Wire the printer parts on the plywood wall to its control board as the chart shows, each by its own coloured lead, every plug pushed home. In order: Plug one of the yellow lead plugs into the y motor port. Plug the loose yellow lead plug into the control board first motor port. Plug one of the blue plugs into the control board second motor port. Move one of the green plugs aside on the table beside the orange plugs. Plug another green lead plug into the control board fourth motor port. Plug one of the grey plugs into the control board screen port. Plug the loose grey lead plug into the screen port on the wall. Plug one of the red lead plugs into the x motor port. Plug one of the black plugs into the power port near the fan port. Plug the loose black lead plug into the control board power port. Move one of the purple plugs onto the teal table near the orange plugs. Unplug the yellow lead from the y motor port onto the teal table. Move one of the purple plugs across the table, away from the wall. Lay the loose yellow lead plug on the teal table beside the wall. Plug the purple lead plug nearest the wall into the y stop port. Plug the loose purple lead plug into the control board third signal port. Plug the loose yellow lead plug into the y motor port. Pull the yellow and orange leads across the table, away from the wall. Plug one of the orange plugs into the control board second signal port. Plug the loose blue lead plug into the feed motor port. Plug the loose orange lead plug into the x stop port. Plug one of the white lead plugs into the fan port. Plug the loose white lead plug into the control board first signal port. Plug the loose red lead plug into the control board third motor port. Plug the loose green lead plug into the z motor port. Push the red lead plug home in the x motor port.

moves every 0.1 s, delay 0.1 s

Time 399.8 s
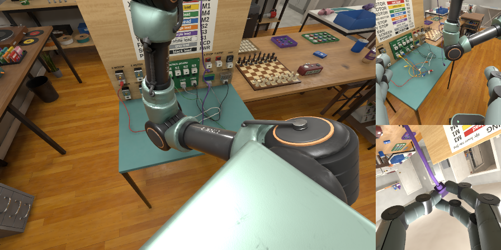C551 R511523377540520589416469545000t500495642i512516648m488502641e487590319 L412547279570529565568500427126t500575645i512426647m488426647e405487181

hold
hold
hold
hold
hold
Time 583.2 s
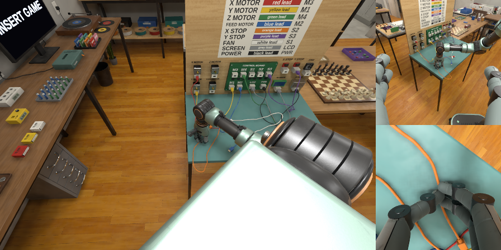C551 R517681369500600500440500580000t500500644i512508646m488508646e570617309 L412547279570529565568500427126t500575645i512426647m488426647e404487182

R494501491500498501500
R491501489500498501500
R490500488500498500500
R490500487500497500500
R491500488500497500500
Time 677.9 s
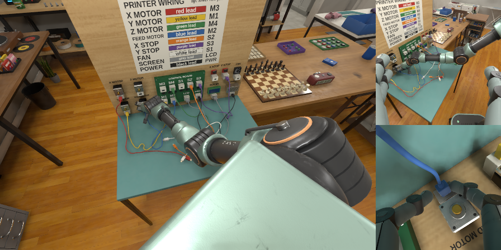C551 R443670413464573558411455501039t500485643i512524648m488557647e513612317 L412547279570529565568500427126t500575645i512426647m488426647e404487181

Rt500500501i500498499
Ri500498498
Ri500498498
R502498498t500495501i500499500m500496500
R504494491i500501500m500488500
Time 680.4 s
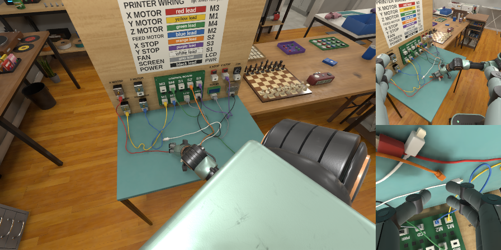C551 R489670353472573563404479481020t500481645i512518647m488519647e562626260 L412547279570529565568500427126t500575645i512426647m488426647e404487182

hold
R499502502500500498500
R495506506500500494500
R492509509499500490500
R492509509499499485500
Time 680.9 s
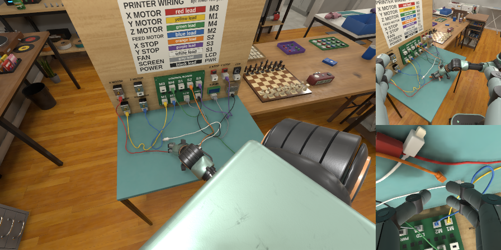C551 R488672355476574563403485481020t500481645i512518647m488518647e558627260 L412547279570529565568500427126t500575645i512426647m488426647e404487182

R493509508499499484500
R493511507499499489500
R495513506500500494500
R499512504
R500508502500500500500
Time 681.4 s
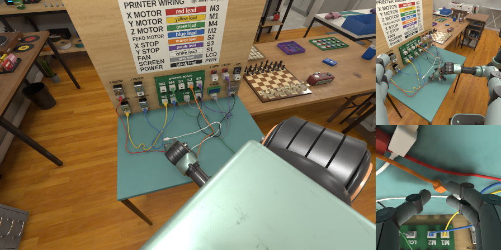C551 R485678359490578561402504480020t500481645i512518647m488518647e545630264 L412547279570529565568500427126t500575645i512426647m488426647e404487182

hold
hold
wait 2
Rt500502500i500498500m500497500
Rt500504500i500496500m500495500
Rt500504500m500495500
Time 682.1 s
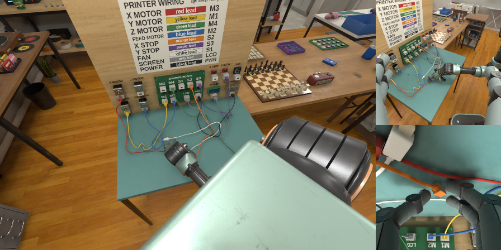C551 R484679359490578561402503480020t500481645i512518646m488518647e544630265 L412547279570529565568500427126t500575645i512426647m488426647e404487182

Rt500504500i500496500m500495500
R501500500t500504500i500496500m500495500
Rt500504500i500496500m500495500
Rt500504500i500495500m500494500
Rt500502500i500495500m500494500
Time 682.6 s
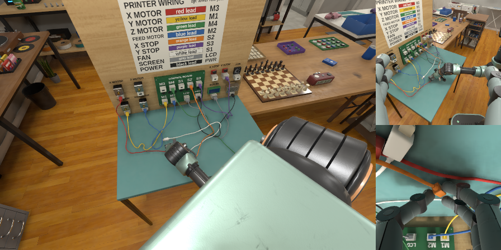C551 R484679359490578561402503480008t500487645i512513646m488511647e544630265 L412547279570529565568500427126t500575645i512426647m488426647e404487182

Rt500499500i500501500m500494499
Rt500510495i500494497m500492496
Rt500522489i500485493m500485492
Rt500530482i500477488m500479488
Ri500475487m500483490
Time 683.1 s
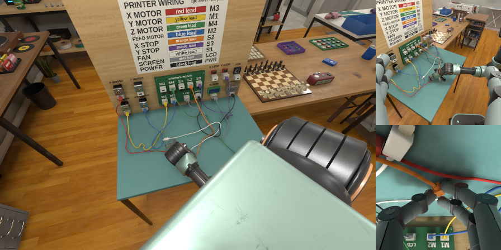C551 R484679359490578561402503480001t500490644i512511646m488504645e544630265 L412547279570529565568500427126t500575645i512426647m488426647e404487182

Rt500524485i500473486m500486492
Rt500523486m500488493
hold
hold
Rm500500497
hold
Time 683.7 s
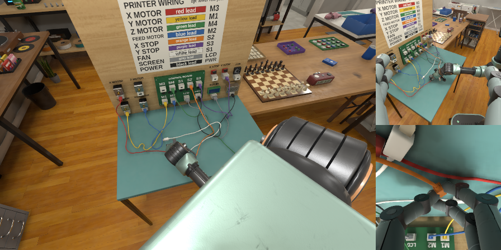C551 R484679359490578561402503480000t500493643i512512647m488497642e544630265 L412547279570529565568500427126t500575645i512426647m488426647e404487182

hold
hold
Rt500522487i500472485
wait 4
R503487502
R507473505
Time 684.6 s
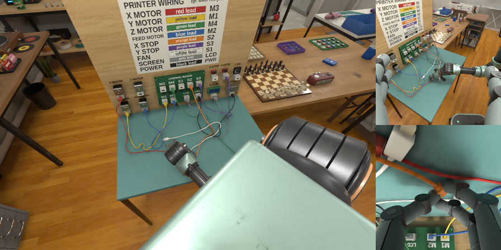C551 R485679359490578561402503480000t500494643i512513647m488501641e544630265 L412547279570529565568500427126t500575645i512426647m488426647e404487182

R511459509
R515453512501500499500
R518450514502500495500
R520451516504501491500
R521452518506502488500
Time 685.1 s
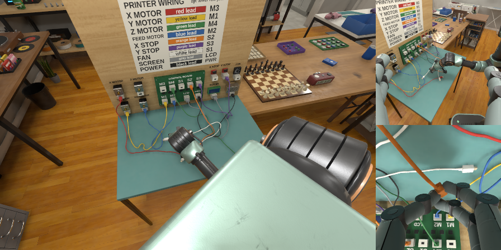C551 R490660364492578562402506479000t500495643i512513647m488501641e550630272 L412547279570529565568500427126t500575645i512426647m488426647e404487182

R522454518508502484500
R525455520509502481500
R527458521510503479500
R529461524512503477500
R531467526512503475500
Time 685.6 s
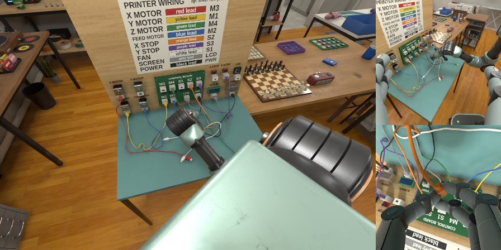C551 R503636375515567572408537485000t500495643i512513647m488501641e547630283 L412547279570529565568500427126t500575645i512426647m488426647e404487182

R534473529512503475500
R537477532512503476500
R539486534511503478500
R539494536510503480500
R537503538508502484500
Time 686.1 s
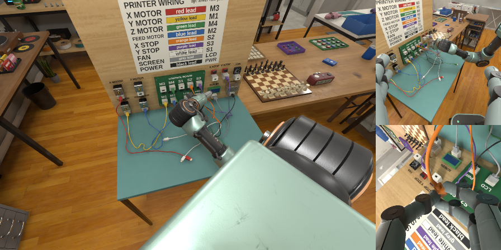C551 R522622391543538582432573501000t500495643i512513647m488501641e554627295 L412547279570529565568500427126t500575645i512426647m488426647e404487182

R535510540507501487500
R530517542504501491500
R523522542502501495500
R514523544
R506522544
